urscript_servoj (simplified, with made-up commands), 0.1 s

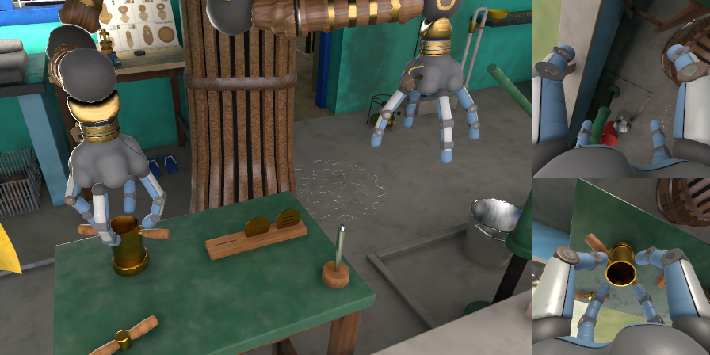R joints 49 29 -72 96 28 -104 -61, 634 -219 112, 0 0 -100, 4 100 0, 74, tips 0 -46 178, 46 0 179, 0 47 178, -47 0 179. L joints -51 53 113 129 -41 -93 7, 446 419 184, 13 6 -99, 1 -100 -6, 195, tips 0 110 179, 110 0 179, 0 -110 179, -110 0 179. Torso joints 498. Base. Camera 1266 27 609, -84 4 -54, 4 100 1
right: servoj([0.8624, 0.5041, -1.2489, 1.6753, 0.4882, -1.8128, -1.0596])
right: rq_move(159)
right: set_thumb([0.000, -0.046, 0.178])
right: set_index([0.046, 0.000, 0.179])
right: set_middle([0.000, 0.047, 0.178])
right: set_ring([-0.047, 0.000, 0.179])
left: servoj([-0.8843, 0.9315, 1.9749, 2.2595, -0.7193, -1.6299, 0.1271])
left: rq_move(0)
left: set_thumb([0.000, 0.110, 0.179])
left: set_index([0.110, 0.000, 0.179])
left: set_middle([0.000, -0.110, 0.179])
left: set_ring([-0.110, 0.000, 0.179])
set_torso([0.498])
set_base([0.000, 0.000, 0.0000])

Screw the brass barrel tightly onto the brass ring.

right: servoj([0.8101, 0.4320, -1.1376, 1.6588, 0.4009, -1.8264, -0.6642])
right: rq_move(157)
right: set_thumb([0.000, -0.047, 0.179])
right: set_middle([0.000, 0.048, 0.179])
left: servoj([-0.8841, 0.9323, 1.9721, 2.2591, -0.7224, -1.6306, 0.1284])
set_base([0.000, 0.000, -0.0001])
